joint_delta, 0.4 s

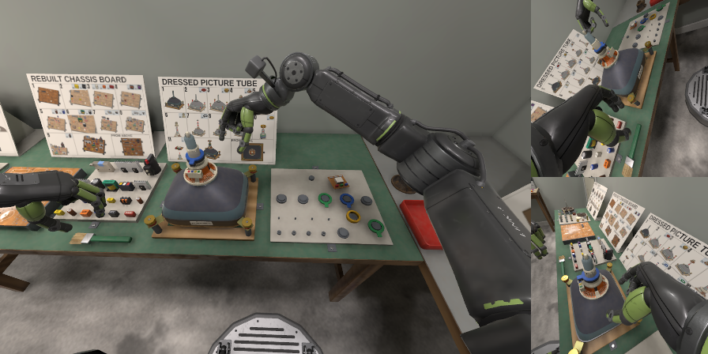R joints 85 14 -68 75 98 -65 21, 503 103 221, -39 35 -86, 68 73 -1, 38, tips 15 11 125, 15 83 126, 7 44 74, -10 41 65, -21 39 59. L joints 93 109 -82 123 114 -68 -33, 305 389 169, 1 1 -100, -70 71 0, 41, tips 15 -19 124, 24 -75 125, 7 -75 125, -10 -40 66, -22 -40 59. Torso joints 306. Base. Head 2 47. Camera 101 5 527, 68 2 -73, 3 -100 0

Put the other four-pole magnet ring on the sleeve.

R445632522563559470377501t500500500i500500500m500500500r500500500l500500500 L501500502498502497500500t500500500i500500500m500500500r500500500l500500500 T498 B500500500
